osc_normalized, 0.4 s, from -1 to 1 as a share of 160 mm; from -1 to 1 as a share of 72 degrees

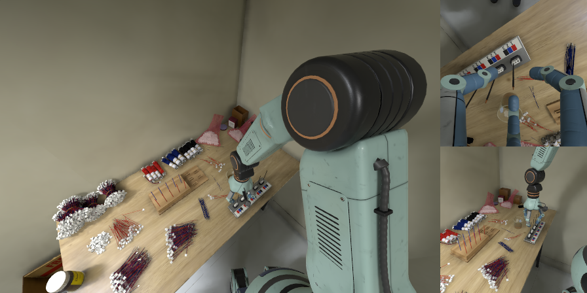R 341 112 128, -5 -1 -100, 39 92 -2, 53, tips 0 -34 146, 30 17 146, -30 17 146. Base. Camera 49 206 796, 65 -3 -76, -5 -100 0

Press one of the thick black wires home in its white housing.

[0.003, -0.005, -0.170, -0.001, -0.018, -0.159, 0.26, 0.000, 0.000, 0.000, 0.000, 0.000, 0.000, 0.000, 0.000, 0.000, 0.000, 0.000, 0.000]
